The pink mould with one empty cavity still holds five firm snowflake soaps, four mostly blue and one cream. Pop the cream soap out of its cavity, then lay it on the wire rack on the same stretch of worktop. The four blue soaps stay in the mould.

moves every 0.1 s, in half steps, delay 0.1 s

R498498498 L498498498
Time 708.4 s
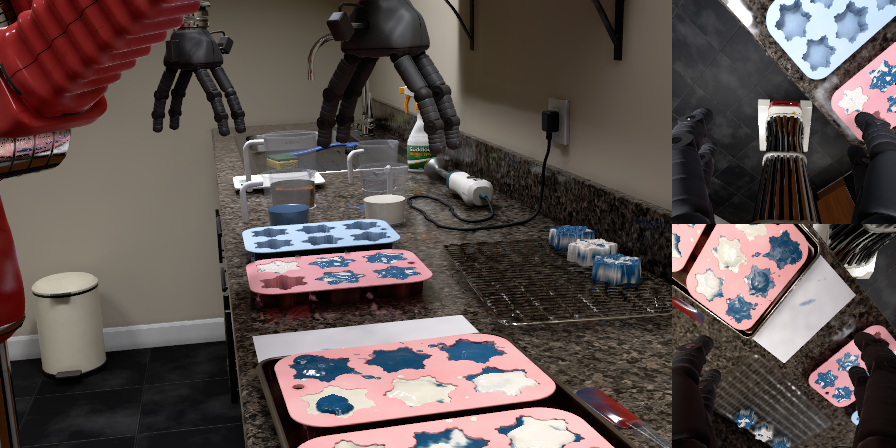C513 R512527485500600500420500560126t518426647i518574647m482574647r482426647e484470408 L443533590500600500580500440126t518574647i518426647m482426647r482574647e362487595

Lt500492503i500504502m500504502r500496502
Lt500463510i500519507m500519507r500481507
L500496500t500431507i500542510m500542510r500458510
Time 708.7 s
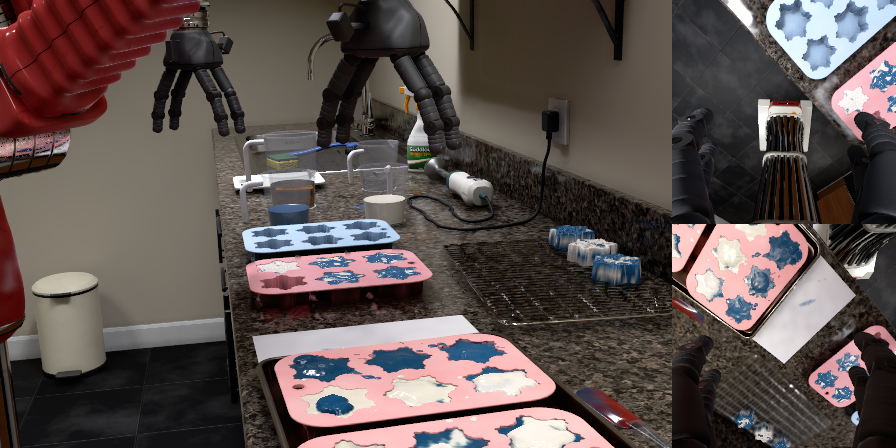C513 R512527485500600500420500560126t518426647i518574647m482574647r482426647e484470408 L443533590500600500580500440124t518569649i518428648m482428648r482572648e362487595

Lt500411489i500553507m500553507r500447507
Lt500425476i500548502m500548502r500452502
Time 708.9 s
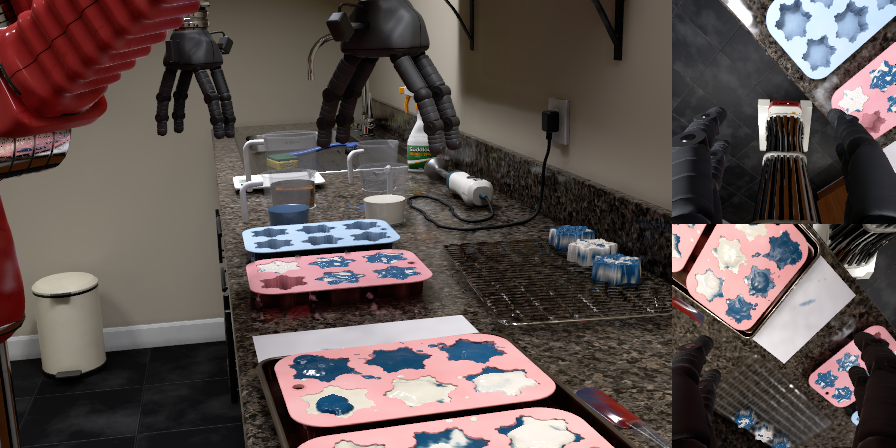C513 R512527485500600500420500560126t518426647i518574647m482574647r482426647e484470408 L443533590500600500580500440077t518537657i518444653m482444653r482556653e362487595

Lt500458479i500529499m500529499r500471499
hold
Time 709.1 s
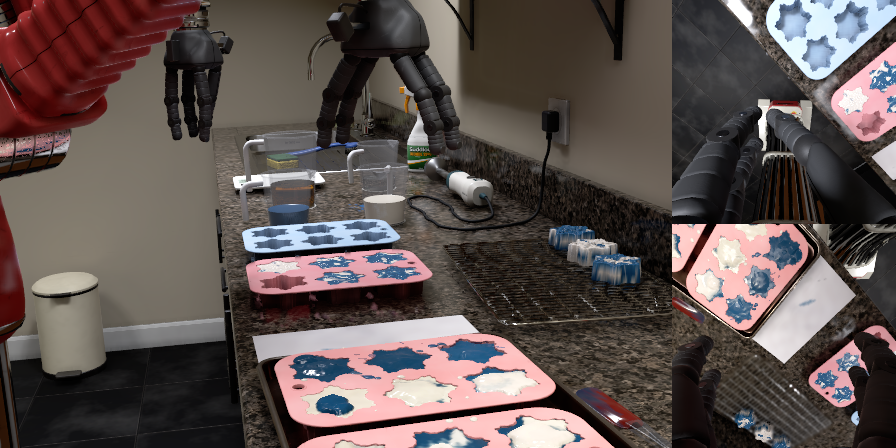C513 R512527485500600500420500560126t518426647i518574647m482574647r482426647e484470408 L443533590500600500580500440000t518482646i518473657m482477657r482523657e362487595

Lt500485489i500520498
Lt500485488i500517499
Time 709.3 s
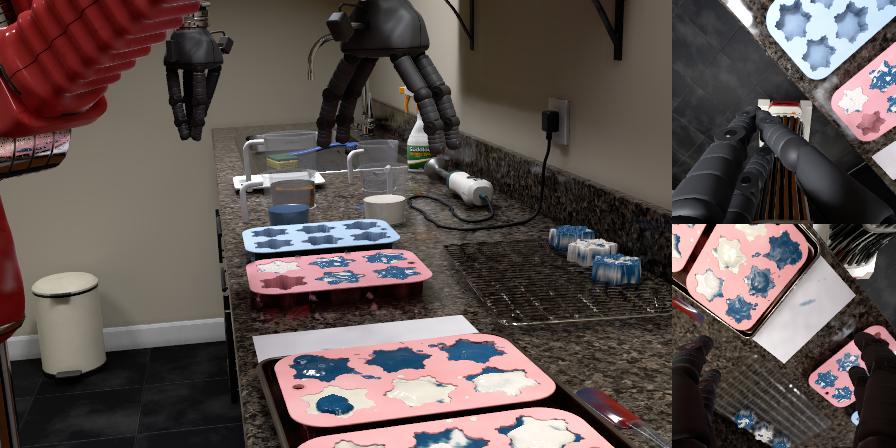C513 R512527485500600500420500560126t518426647i518574647m482574647r482426647e484470408 L443533590500600500580500440000t518479645i518470658m482489656r482511656e362487595

R500498498504498498500t500504500i500496500m500496500r500504500 L496498494500502498500i500520498
R498500498508496494500t500507500i500493500m500493500r500507500 L494500486498502496500t500485487
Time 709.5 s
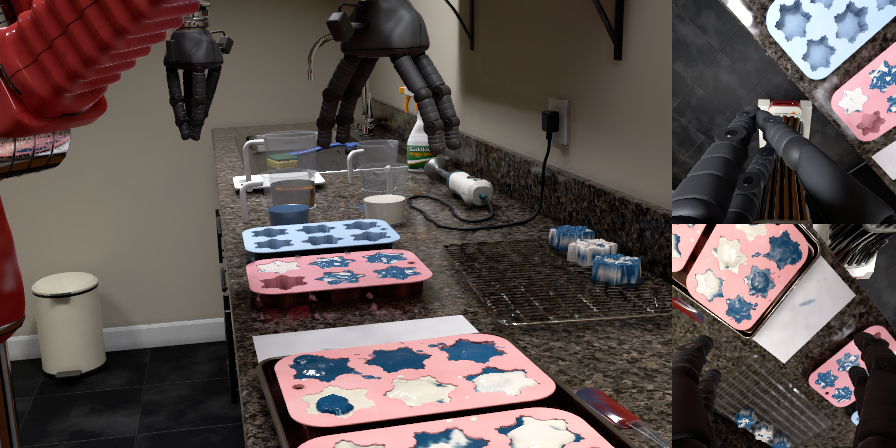C513 R512527485500600500420500560126t518426647i518574647m482574647r482426647e484470408 L443533590500600500580500440000t518479645i518469658m482490656r482510656e362487595

R496504498514494488500t500510500i500491500m500491500r500509500 L491504478496504494500i500519498
R496506496518494485500t500510500i500490500m500490500r500510500 L489506474496506492500
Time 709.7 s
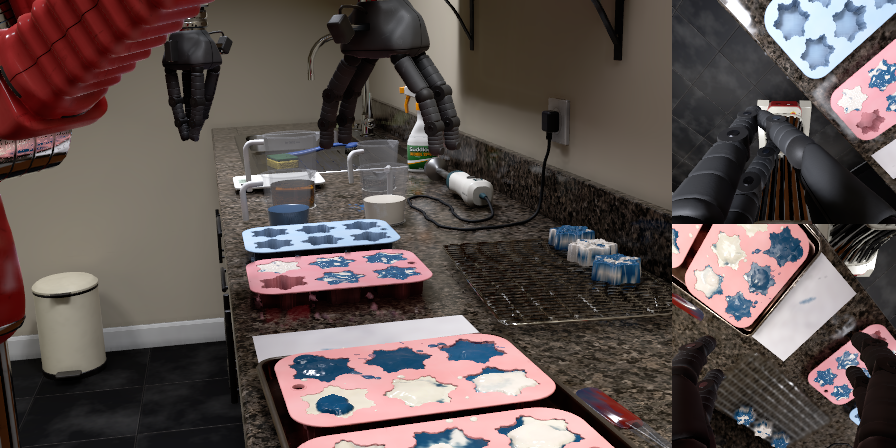C513 R512528485503600504419500558120t518432647i518568647m482568647r482432647e484474404 L443533588502600499579498439000t518480645i518471658m482491656r482509656e360488596

R496508496521492481500t500508500i500490500m500490500r500510500 L489506470496506490500t500484486i500517499
R496508498523488479500t500506500i500489500m500489500r500511500e492556450 L489508466494506488500t500481483
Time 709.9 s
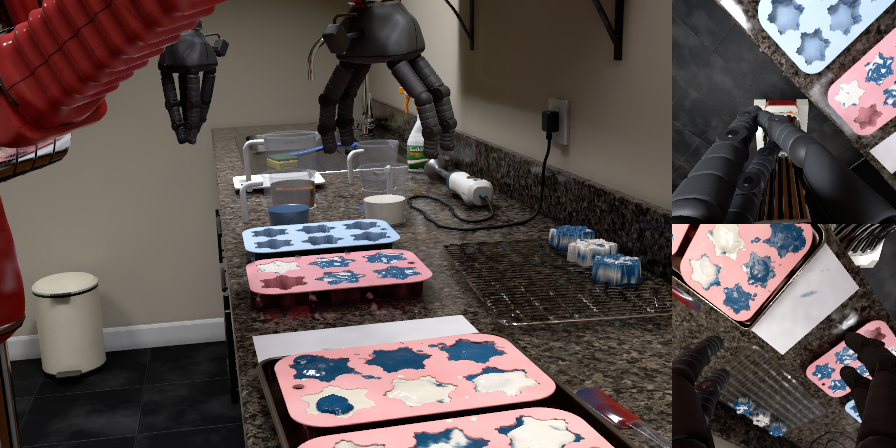C513 R512528485507599509418500557110t518437647i518563647m482563647r482437647e484476401 L442534586504600498578496438000t518480645i518471658m482491656r482509656e359488597

R496510502525486477500t500505500i500489500m500489500r500511500e482546449 L485510464494508486500t500481482i500516499
R494512504525486477500t500506500i500489500m500489500r500511500 L483514461494510486500t500483483
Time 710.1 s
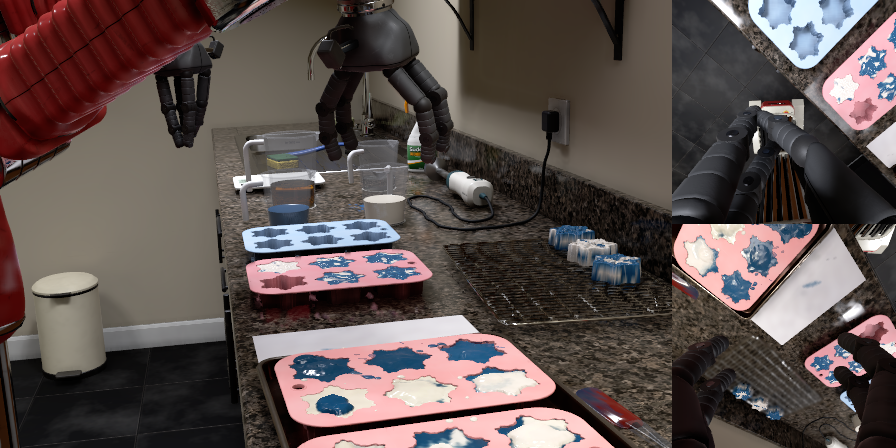C513 R512530485514597518415502553099t518442647i518557647m482557647r482443647e483483396 L441535582508600496577491436000t518480644i518469658m482491656r482509656e356489598

R490516506519482477500t500507500i500489500m500489500r500511500 L481516457492510484500t500486486i500517499
R488518512511476478500t500508500i500496500m500496500r500504500 L483516455493512482500t500485484i500509500
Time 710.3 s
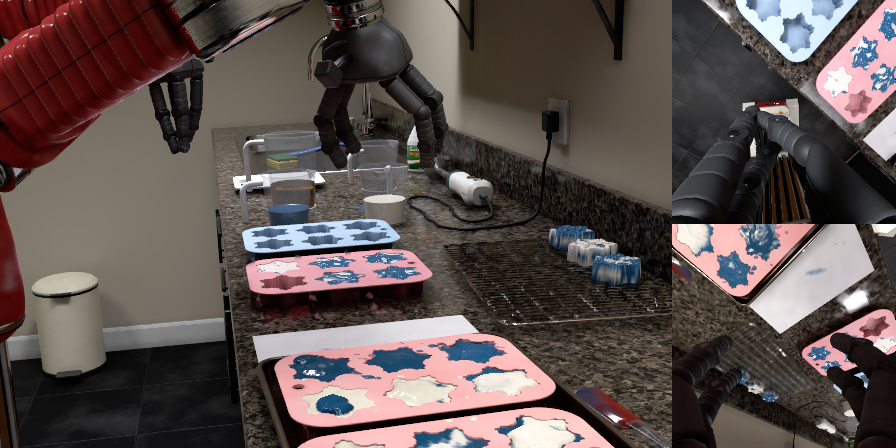C513 R511532486523593530412506548086t518446647i518548647m482548647r482452647e478487389 L439537577515599493573485433000t518480643i518470658m482491656r482509656e351492601

R485522522503472480500t500508500i500496500m500496500r500504500 L483520457493512482500t500486485i500515499
R483524529497468482500t500505500i500500499m500500499r500500499 L483522459495510482500t500484483i500508500
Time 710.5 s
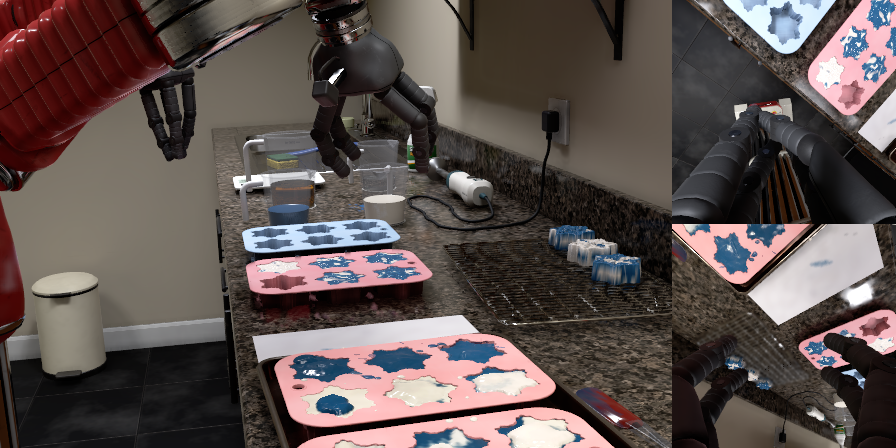C513 R511533487526590534410510542078t518450647i518545647m482545647r482455647e478487388 L438538574520598491570480431000t518481643i518470658m482491656r482509656e349493603

R481526535492466486500t500509499i500479497m500479497r500521497 L483522461495510482500t500486485i500514499
R477522539490466486500t500498500i500499500m500499500r500501500 L485522464495512482500t500484484i500507500
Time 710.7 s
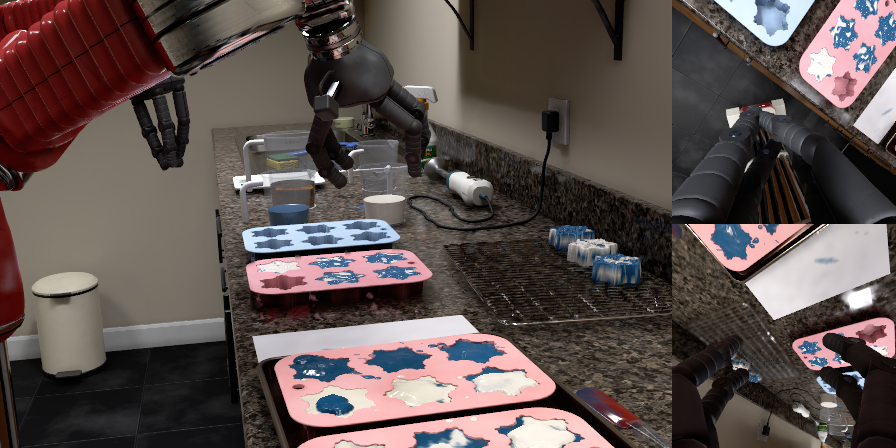C513 R509536491528589536407517531073t518455647i518544647m482544647r482456647e479489389 L436541569526596488566474429000t518481642i518471658m482491656r482509656e345496604

R477518537488470488500t500499500r500498501e545534537 L487522468494510484500t500485485i500513499
R481514533490476492500t500506499i500499500m500499500r500501500e541534537 L489518476496508486500i500508500
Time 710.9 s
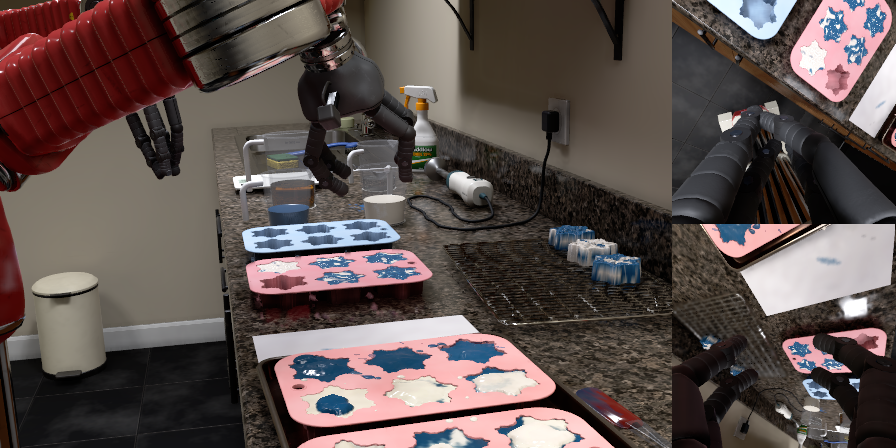C513 R506539496528589536404524516064t518456647i518536646m482536646r482464646e486494394 L435544564533593484559467427000t518482642i518471658m482491656r482509656e340501606

R485510528494482496500t500503500i500503500m500503500r500497500e535538533 L491514480496506490500
R485510524494484496500r500497500e525518527 L491512482498504490500
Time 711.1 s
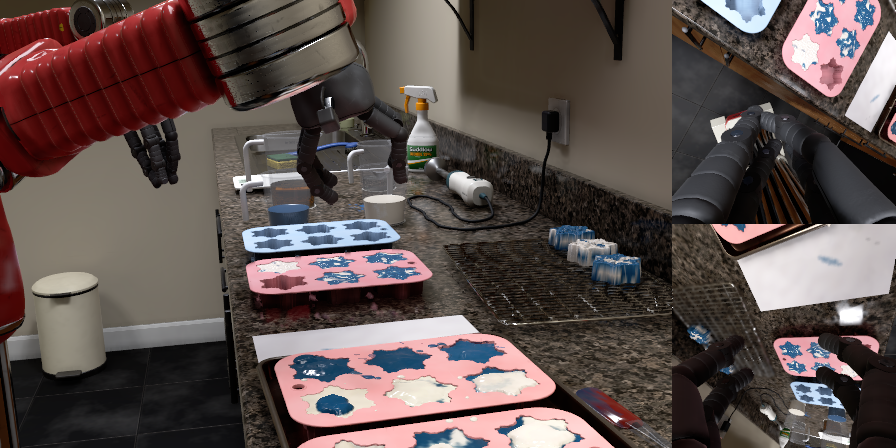C513 R505541499528589535404526509066t518458647i518539647m482539647r482461647e488496396 L434546563536592483557464426000t518482642i518471658m482491656r482509656e339502607

R485510526494482496500e509468526 L493514482498506490500
R481510531492478496500e497422532 L491516482498506488500
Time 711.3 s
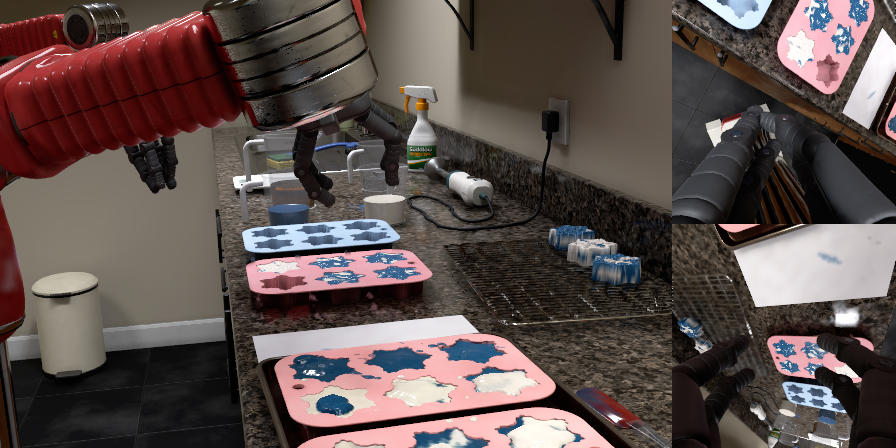C513 R503542502527590535404528501065t518459647i518540647m482540647r482460647e491496400 L433548560540590481553461425000t518482641i518471658m482491656r482509656e336504608

R479510537490478494500e497410542 L489516482496506486500
R477514541490474494500e500422554 L489522478496508486500
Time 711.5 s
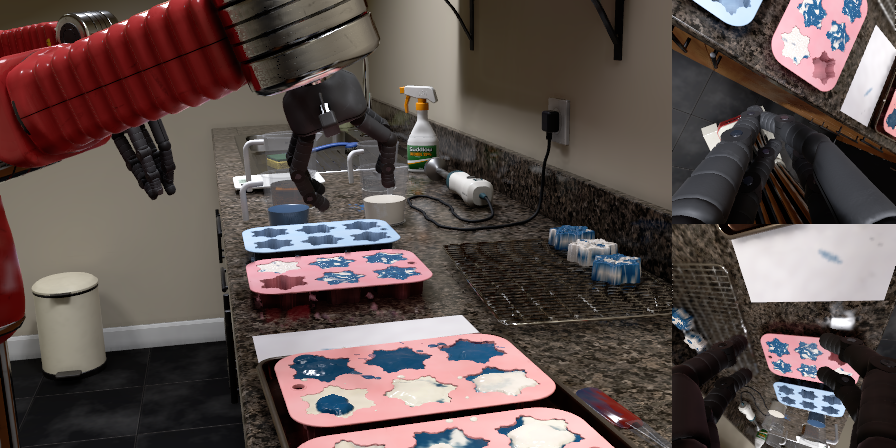C513 R501543504526590535405529494067t518459647i518541647m482541647r482459647e491490402 L433549559542588480550459424000t518482641i518471658m482491656r482509656e335506608

R474518549488470496500e504428568 L489526474496510484500
R472518553488466498500 L489530474499510482500
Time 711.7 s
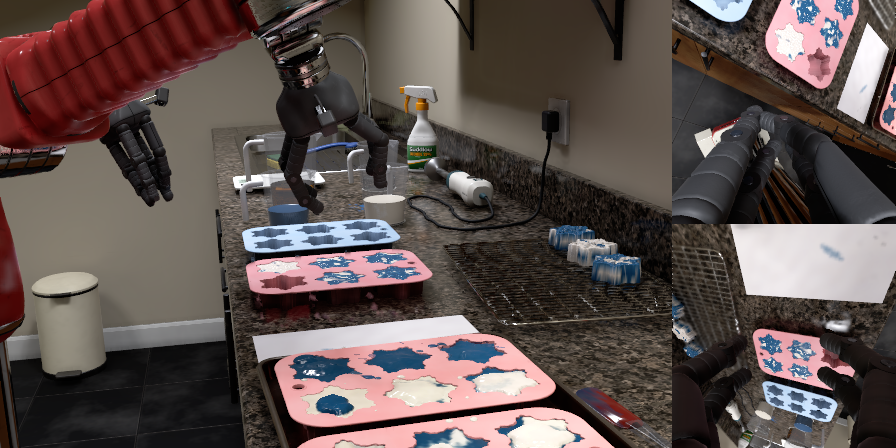C513 R499545509525591533406531484067t518459647i518541647m482541647r482459647e491481408 L432551556546586478546455423000t518482641i518471658m482491656r482509656e333508609

R468520555486464498500 L487532476499508480500
R468520555486464498500 L487534476497508480500
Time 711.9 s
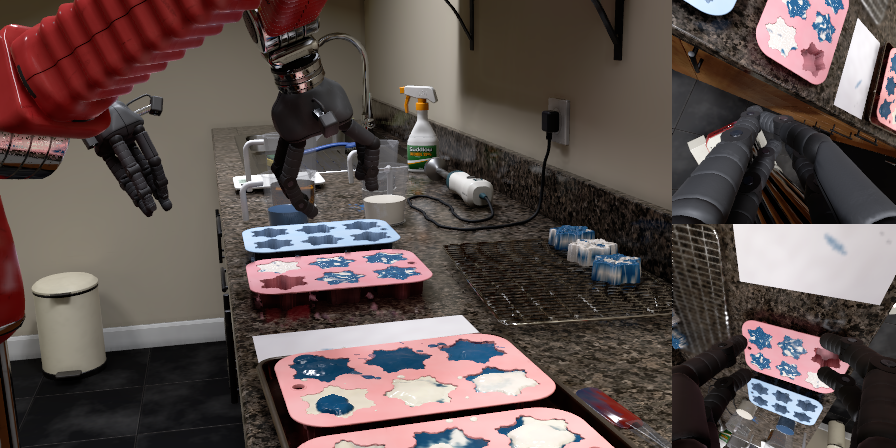C513 R496547515522592531409531472067t518459647i518541647m482541647r482459647e491474416 L431555554551582475540452422000t518482641i518471658m482491656r482509656e330512609

R470520553488466498500 L489534476497508480500e468538501
R472520553490466500500 L491534478499510478500t500485486
